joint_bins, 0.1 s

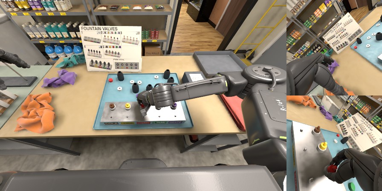R joints 85 35 -101 131 43 -68 73, 402 -8 74, 0 0 -100, 83 56 0, 19, tips 13 24 104, 20 55 105, 5 56 105, -9 35 47, -18 35 43. L joints 45 114 -24 123 103 -66 24, 382 402 307, 0 0 -100, -100 0 0, 81, tips 13 10 103, 18 -89 104, 3 -89 105, -11 -90 102, -24 -88 86. Torso joints 664. Base. Head -1 53. Camera 126 0 526, 60 -2 -80, -2 -100 0

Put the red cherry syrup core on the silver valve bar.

130 128 129 129 131 127 128 68 128 127 128 128 129 128 128 129 128 128 128 128 128 128 128 128 128 128 128 128 128 128 255 128 128 128 128 128 128 128 128 128 128 128 128 128 128 128 128 128 128 128 128 128
